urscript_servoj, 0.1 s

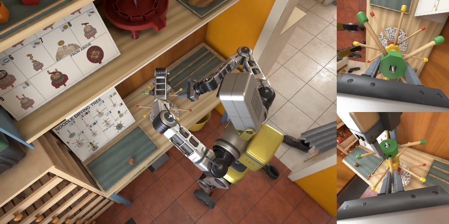R joints 83 44 -85 132 44 -66 -118, 441 -43 278, 64 42 -64, 55 -84 0, 8. L joints 112 4 -117 62 -58 79 129, 525 12 273, 0 -1 -100, 98 -21 0, 60. Torso joints 488. Base. Camera 41 527 1471, 29 -33 -90, -78 -62 -2
servoj([1.4416, 0.7760, -1.4749, 2.3074, 0.7612, -1.1527, -2.0520]) # right
rq_move(236) # right
servoj([1.9487, 0.0617, -2.0399, 1.0876, -1.0206, 1.3813, 2.2468]) # left
rq_move(117) # left
set_torso([0.488])
set_base([0.000, 0.000, 0.0000])

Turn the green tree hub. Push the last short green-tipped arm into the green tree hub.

servoj([1.4400, 0.7687, -1.4764, 2.2977, 0.7589, -1.1509, -2.0532]) # right
rq_move(255) # right
servoj([1.9482, 0.0629, -2.0406, 1.0893, -1.0217, 1.3798, 2.2466]) # left
rq_move(140) # left
set_base([0.000, 0.000, 0.0003])
